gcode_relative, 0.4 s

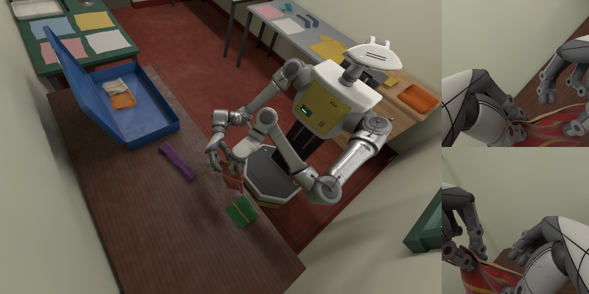R 686 -36 1029, 7 91 -40, 98 1 20, 40, tips 14 22 134, 26 78 135, 7 79 135, -11 44 71. L 677 14 1073, 20 31 -93, -98 -1 -21, 0, tips 17 -40 135, 26 -54 136, 8 -55 136, -11 -47 60. Base. Camera 1008 195 1776, -41 -35 -84, -79 60 14

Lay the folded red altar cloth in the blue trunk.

T1 G91 G1 X-2.8 Y-21.5 Z16.8 A0.0 B-0.4 C0.0 S40.8
